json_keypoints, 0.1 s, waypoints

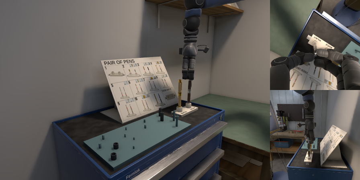R 633 -420 161, 0 0 -100, -32 95 0, 2, tips 0 -14 159, 15 13 161, -15 8 159. Base. Camera 304 400 312, 62 -75 -23, -77 -63 -2
{"arm": {"points": [632.8, -419.6, 281.4, 636.3, -430.4, 161.5, 629.3, -410.0, 161.4], "thumb": [0.0, -13.5, 158.8], "index": [15.2, 13.4, 160.9], "middle": [-15.2, 7.7, 158.9]}, "base": [0.0, 0.0, 0.000]}

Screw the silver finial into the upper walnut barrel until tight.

{"arm": {"points": [632.6, -425.8, 280.8, 628.4, -435.4, 160.8, 636.9, -417.3, 160.7], "thumb": [0.0, -10.2, 157.3], "index": [15.2, 8.1, 158.5], "middle": [-15.2, 8.2, 159.9]}}
